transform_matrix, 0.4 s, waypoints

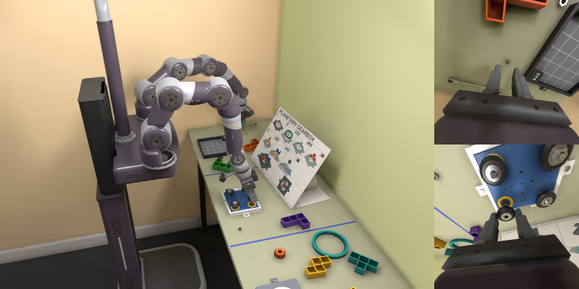R 424 -212 65, 32 -2 -95, 6 100 -1, 38. L 536 356 62, -1 1 -100, -97 -22 1, 26. Base. Camera 27 -1323 1040, 19 83 -52, 97 -23 -2
right matrix: -0.946 0.060 0.319 0.424 0.055 0.998 -0.024 -0.212 -0.320 -0.005 -0.947 0.065; gripper: 0.038
left matrix: 0.222 -0.975 -0.008 0.536 -0.975 -0.222 0.007 0.356 -0.009 0.007 -1.000 0.062; gripper: 0.026
base: 0.000 0.000 0.000

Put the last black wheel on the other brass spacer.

right matrix: -0.946 0.060 0.319 0.424 0.055 0.998 -0.024 -0.213 -0.320 -0.005 -0.947 0.057; gripper: 0.036
left matrix: 0.222 -0.975 -0.009 0.536 -0.975 -0.222 -0.002 0.355 0.000 0.010 -1.000 0.048; gripper: 0.025
